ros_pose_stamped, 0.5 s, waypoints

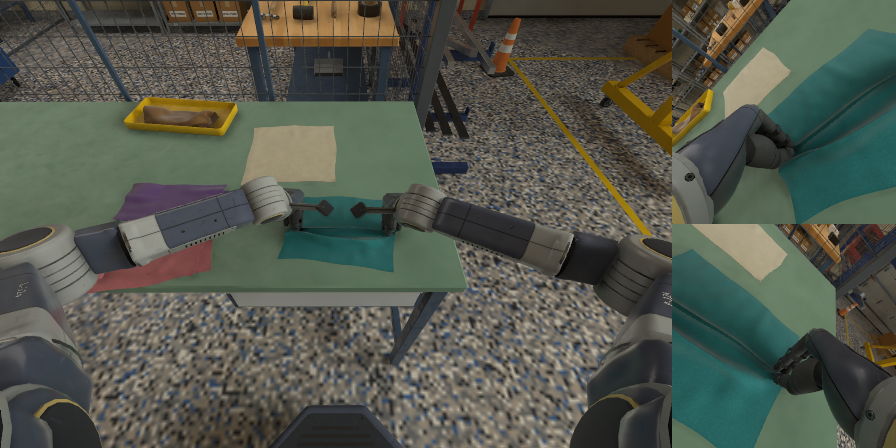R 551 -128 868, 1 0 -100, 100 0 1, 0, tips 15 35 125, 22 50 126, 4 51 126, -13 47 122, -27 49 109. L 563 96 869, 0 0 -100, -99 11 0, 0, tips 15 -38 125, 21 -49 125, 4 -51 126, -12 -47 122, -28 -49 109. Base. Head 0 52. Camera 108 0 1454, 61 0 -79, 0 -100 0
right_pose: {position: {x: 0.5509, y: -0.1280, z: 0.8677}, orientation: {x: 0.706, y: 0.708, z: 0.004, w: 0.001}}
right_gripper: {position: 0.0001}
right_thumb: {thumb_x: 0.0148, thumb_y: 0.0353, thumb_z: 0.1253}
right_index: {index_x: 0.0219, index_y: 0.0499, index_z: 0.1256}
right_middle: {middle_x: 0.0043, middle_y: 0.0508, middle_z: 0.1262}
right_ring: {ring_x: -0.0126, ring_y: 0.0473, ring_z: 0.1219}
right_little: {little_x: -0.0272, little_y: 0.0487, little_z: 0.1093}
left_pose: {position: {x: 0.5627, y: 0.0961, z: 0.8691}, orientation: {x: -0.667, y: 0.745, z: 0.001, w: 0.002}}
left_gripper: {position: 0.0000}
left_thumb: {thumb_x: 0.0151, thumb_y: -0.0377, thumb_z: 0.1253}
left_index: {index_x: 0.0212, index_y: -0.0492, index_z: 0.1253}
left_middle: {middle_x: 0.0035, middle_y: -0.0507, middle_z: 0.1258}
left_ring: {ring_x: -0.0123, ring_y: -0.0469, ring_z: 0.1219}
left_little: {little_x: -0.0279, little_y: -0.0493, little_z: 0.1087}
base: {forward: 0.0000, left: 0.0000, turn_left: 0.000}
head: {pan: -0.001, tilt: 0.909}

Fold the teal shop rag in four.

right_pose: {position: {x: 0.5517, y: -0.1277, z: 0.9122}, orientation: {x: 0.707, y: 0.708, z: 0.006, w: 0.003}}
right_gripper: {position: 0.0000}
right_thumb: {thumb_x: 0.0164, thumb_y: 0.0505, thumb_z: 0.1204}
right_index: {index_x: 0.0204, index_y: 0.0413, index_z: 0.1227}
right_middle: {middle_x: 0.0046, middle_y: 0.0472, middle_z: 0.1244}
right_ring: {ring_x: -0.0126, ring_y: 0.0478, ring_z: 0.1218}
right_little: {little_x: -0.0271, little_y: 0.0487, little_z: 0.1093}
left_pose: {position: {x: 0.5630, y: 0.0954, z: 0.9129}, orientation: {x: -0.668, y: 0.744, z: 0.000, w: 0.004}}
left_thumb: {thumb_x: 0.0162, thumb_y: -0.0520, thumb_z: 0.1206}
left_index: {index_x: 0.0202, index_y: -0.0419, index_z: 0.1228}
left_middle: {middle_x: 0.0040, middle_y: -0.0471, middle_z: 0.1242}
left_ring: {ring_x: -0.0123, ring_y: -0.0474, ring_z: 0.1215}
base: {forward: 0.0001, left: -0.0001, turn_left: 0.000}
